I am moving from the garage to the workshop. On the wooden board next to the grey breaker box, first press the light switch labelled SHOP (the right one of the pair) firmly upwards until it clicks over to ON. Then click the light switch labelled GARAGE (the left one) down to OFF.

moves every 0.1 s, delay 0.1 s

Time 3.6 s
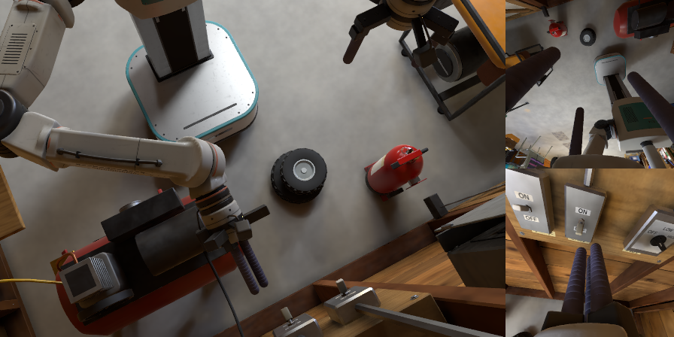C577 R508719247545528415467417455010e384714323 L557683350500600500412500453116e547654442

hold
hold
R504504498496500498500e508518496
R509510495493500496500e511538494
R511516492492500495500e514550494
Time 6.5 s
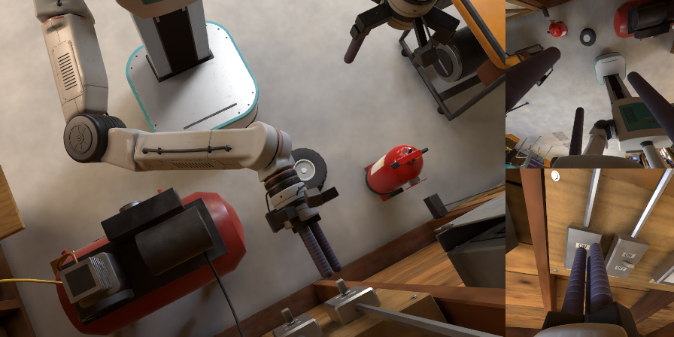C577 R539707254547500412456414476010e419744326 L558683350500600500412500453116e547654442

hold
hold
hold
hold
hold
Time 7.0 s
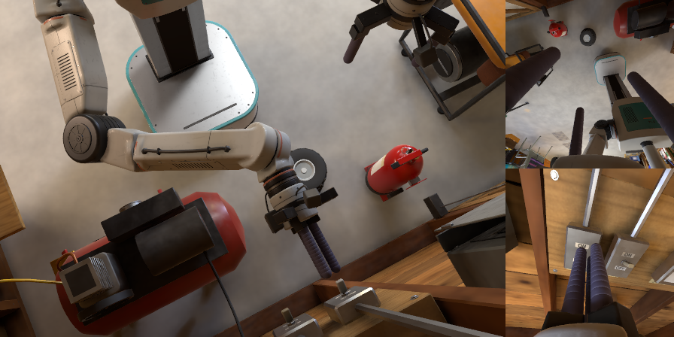C577 R539708254547500412456414476010e419744326 L558683350500600500412500453116e547654442

R503496498
R508493493499501500500
R511495489
R510500487
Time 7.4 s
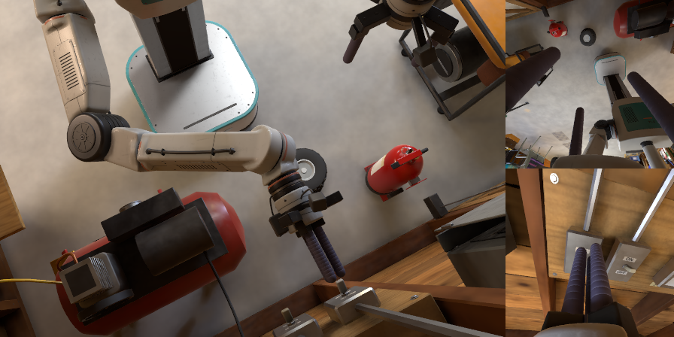C577 R541706251546500411456413477010e421743326 L557683350500600500412500453116e547654442

R505506490
R501511495
R498514499
R498514500
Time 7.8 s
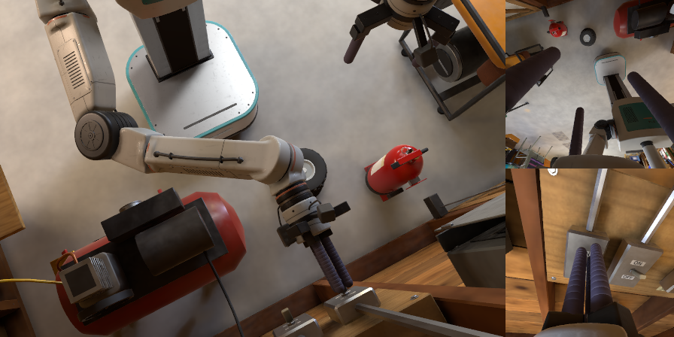C577 R544709248546499411455413477010e425743327 L557683350500600500412500453116e547654442

R499512498
R498507499
R495501508
R491497517
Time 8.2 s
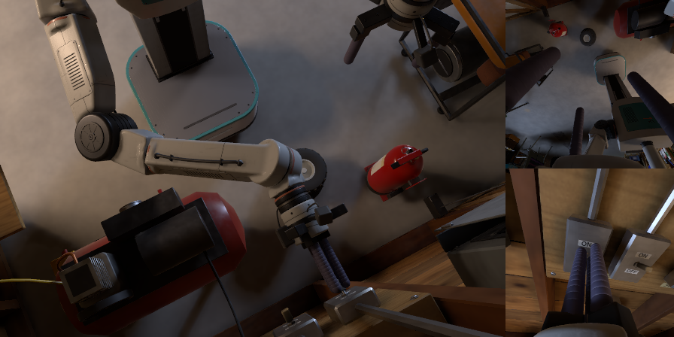C577 R544714247546500411456413477010e424746328 L558683350500600500412500453116e547654442

R485498526501500500500
R480501532502500501540
R477506536503500502540
R476511537504500502540
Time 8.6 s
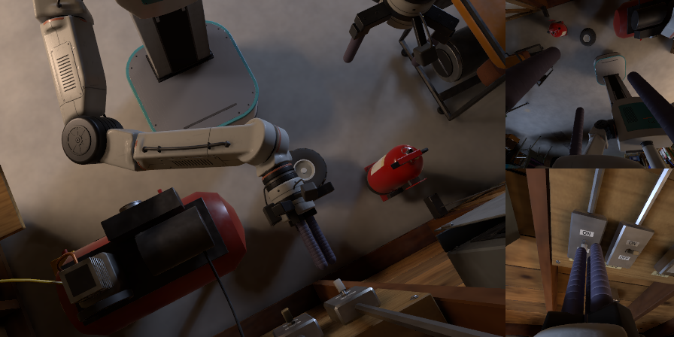C577 R537714259547502412457413476012e417748326 L557683351500600500412500453116e547653443

R477512535504500502540e479507498
R479511531504500502540e484506499
R484507523504501502540
R489504515503501501540
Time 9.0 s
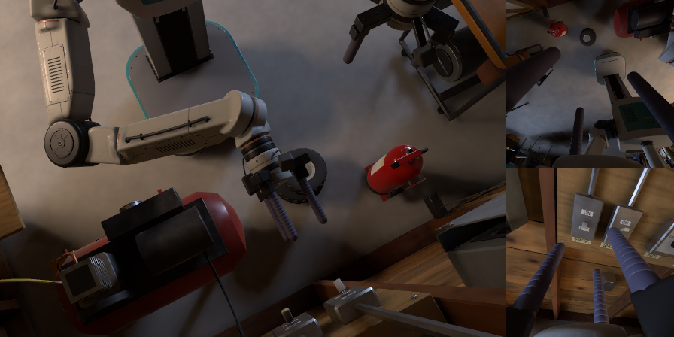C577 R527719273547508412459414470090e407750324 L557683350500600500412500453116e547654442

R494502508
hold
hold
hold
